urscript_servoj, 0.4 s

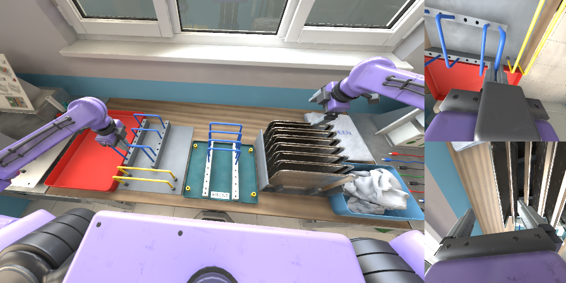R joints 149 57 27 102 -53 -72 -41, 553 -368 1115, 31 -1 -95, -95 1 -31, 94. L joints 130 95 46 122 -60 -108 -27, 389 402 1007, 0 0 -100, -100 0 0, 8. Torso joints 828. Base. Head 5 58. Camera 119 6 1530, 53 5 -85, 9 -100 0
servoj([2.5988, 1.0007, 0.4774, 1.7765, -0.9253, -1.2592, -0.7196]) # right
rq_move(0) # right
servoj([2.2707, 1.6537, 0.8112, 2.1330, -1.0492, -1.8763, -0.4693]) # left
rq_move(234) # left
set_torso([0.828])
set_base([0.000, 0.000, 0.0000])
set_head([0.0865, 1.0116])

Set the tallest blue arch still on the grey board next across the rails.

servoj([2.5978, 1.0014, 0.4774, 1.7752, -0.9254, -1.2587, -0.7213]) # right
servoj([2.3191, 1.5495, 0.8874, 2.1977, -0.8710, -1.9751, -0.2763]) # left
rq_move(255) # left
set_base([0.000, 0.000, -0.0001])
